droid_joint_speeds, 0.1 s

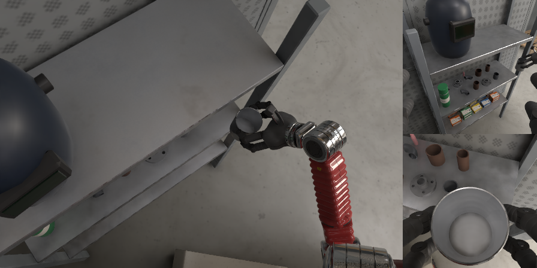R joints -22 2 76 137 -133 91 -113, 176 -584 226, 59 -30 -75, -44 -90 0, 61, tips 18 -38 146, 18 39 146, -18 38 146, -18 -39 146. L joints 71 45 -25 111 -68 76 -102, 448 112 658, 19 -91 -37, -98 -20 0, 126, tips 18 74 147, 18 -74 147, -18 -74 147, -18 74 147. Torso joints 629. Camera 345 -240 1197, -5 -29 -96, -98 -16 10

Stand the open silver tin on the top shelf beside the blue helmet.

[-0.56, 0.48, 0.55, 0.07, 1.30, 0.24, 0.06, 0.63, 0.000, 0.000, 0.000, 0.000, 0.000, 0.000, 0.000, 0.000, 0.000, 0.000, 0.000, 0.000, 0.01, 0.00, 0.00, 0.01, 0.00, 0.00, 0.01, 0.00, 0.000, 0.000, 0.000, 0.000, 0.000, 0.000, 0.000, 0.000, 0.000, 0.000, 0.000, 0.000, -0.003]
